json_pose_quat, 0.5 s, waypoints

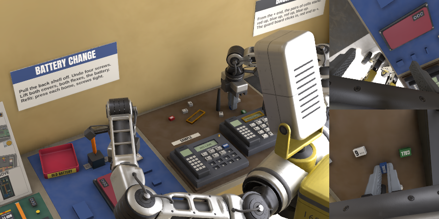R 469 -353 19, 0 0 -100, -90 43 1, 13. L 410 280 186, 0 0 -100, 45 -89 0, 110. Base. Camera -405 1052 1235, 52 -61 -60, -77 -64 -1
{"right": {"position": [0.469, -0.353, 0.019], "rotation": [0.001, 0.533, -0.846, -0.003], "gripper": 0.013}, "left": {"position": [0.410, 0.280, 0.186], "rotation": [0.001, 0.973, 0.231, 0.001], "gripper": 0.110}, "base": [0.000, 0.000, 0.000]}

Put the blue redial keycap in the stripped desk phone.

{"right": {"position": [0.446, -0.314, 0.070], "rotation": [0.000, 0.541, -0.841, -0.002], "gripper": 0.000}}
